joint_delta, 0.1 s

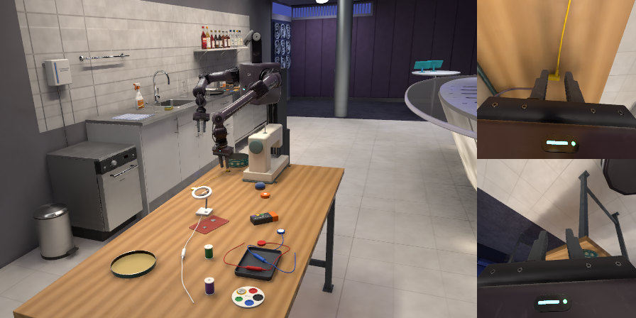R joints 79 66 -98 122 -49 -9 54, 430 -147 957, 23 40 -89, -97 12 -20, 30. L joints 84 40 -119 60 -63 19 -37, 525 351 846, -13 -8 -99, 49 -87 0, 27. Torso joints 806. Base. Camera 1528 2242 1531, -48 -83 -29, -86 51 -3

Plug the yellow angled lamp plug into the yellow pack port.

L481490493495525489477495 B500500500
